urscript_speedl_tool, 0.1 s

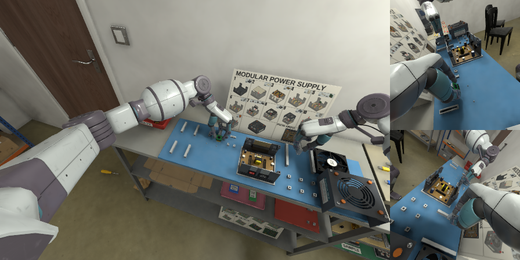R 438 563 408, -1 100 0, -95 -1 32, 0, tips 22 45 153, 24 75 155, 9 56 78. L 117 623 518, -3 96 -26, -96 5 27, 11, tips 22 -36 153, 24 -80 155, 9 -54 86. Base. Head 14 48. Camera 1517, 0 75 67, 100 0 0

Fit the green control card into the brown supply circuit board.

speedl(in_tool([0.000, 0.000, 0.000, 0.00, 0.00, 0.00]), a=5) # right
rq_move(255) # right
set_thumb([0.000, 0.000, 0.000]) # right
set_index([0.000, 0.000, 0.000]) # right
set_middle([0.000, 0.000, 0.000]) # right
speedl(in_tool([0.000, 0.000, 0.000, 0.00, 0.00, 0.00]), a=5) # left
rq_move(228) # left
set_thumb([-0.004, 0.026, 0.001]) # left
set_index([-0.001, -0.027, 0.002]) # left
set_middle([0.000, 0.000, 0.000]) # left
set_base([0.000, 0.000, 0.00])
set_head([0.00, 0.00])
